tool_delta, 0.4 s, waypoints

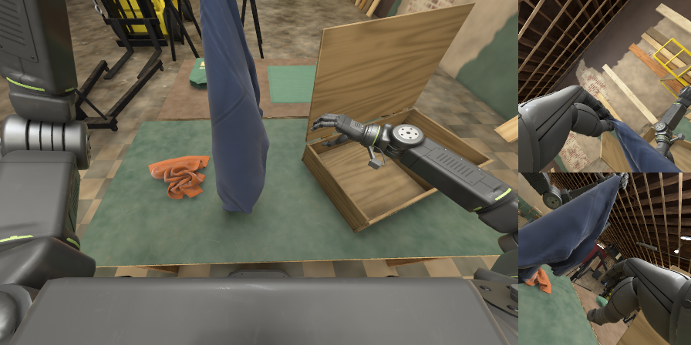R 189 381 392, -62 71 34, -62 -71 34, 52, tips 13 7 105, 18 72 105, 3 72 105, -11 72 102, -23 75 92. L -64 28 333, 74 67 6, -67 74 -6, 0, tips 12 -32 105, 18 -43 106, 3 -42 107, -10 -38 102, -23 -39 92. Base. Head 0 56. Camera 679, 0 83 56, 100 0 0

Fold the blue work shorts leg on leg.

R499505503500506494501t500500500i500500500m500500500r500500500l500501500 L519497496501514512500t510453465i496526484m503517490r500500500l500499500 B500500500
